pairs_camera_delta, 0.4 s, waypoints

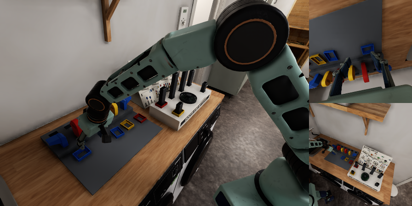R -253 145 630, -39 58 71, -61 42 -68, 74. Base. Camera 604, 9 -81 -58

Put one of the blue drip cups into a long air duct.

position x=-40 y=+35 z=+4 rotation rx=+2.6 ry=-1.8 rz=+3.4 | base forward=+0 left=+0 turn_left=+0.0
